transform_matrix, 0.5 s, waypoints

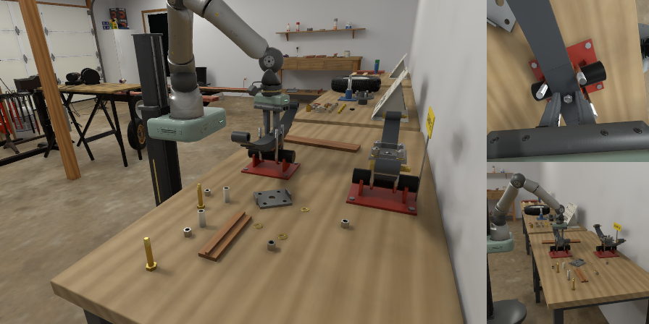R 492 -161 940, 0 0 -100, -96 27 0, 23. Base. Camera 825 -1080 1216, -40 84 -37, 91 42 -3
matrix: -0.271 -0.963 0.002 0.492 -0.963 0.271 0.004 -0.161 -0.004 -0.001 -1.000 0.940; gripper: 0.023
base: 0.000 0.000 0.000

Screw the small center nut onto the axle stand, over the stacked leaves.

matrix: 0.629 -0.778 -0.002 0.491 -0.778 -0.629 0.002 -0.161 -0.003 0.000 -1.000 0.939
